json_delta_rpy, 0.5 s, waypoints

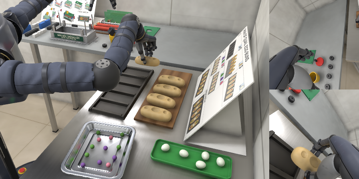R 637 9 89, 19 -15 -97, 62 78 0, 41, tips 15 18 125, 23 74 126, 6 74 126, -10 41 59, -21 40 54. L 501 280 255, 0 0 -100, -100 0 0, 96, tips 15 12 123, 21 -106 124, 4 -106 125, -13 -107 122, -28 -104 102. Camera 291 -941 605, 24 79 -56, 96 -30 -1

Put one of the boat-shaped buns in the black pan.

{"right": {"position": {"x": -44.5, "y": 23.8, "z": -17.6}, "rotation": {"roll": 0.1, "pitch": 0.5, "yaw": 0.4}, "grip": 0.25, "thumb": {"thumb_x": 1.0, "thumb_y": 6.9, "thumb_z": -1.0}, "index": {"index_x": 0.0, "index_y": -4.0, "index_z": -1.0}, "middle": {"middle_x": 0.0, "middle_y": -3.9, "middle_z": -1.0}, "ring": {"ring_x": 0.0, "ring_y": 1.0, "ring_z": -1.0}, "little": {"little_x": 0.3, "little_y": 0.0, "little_z": -0.2}}, "left": {"position": {"x": -0.2, "y": 0.3, "z": -0.3}}}
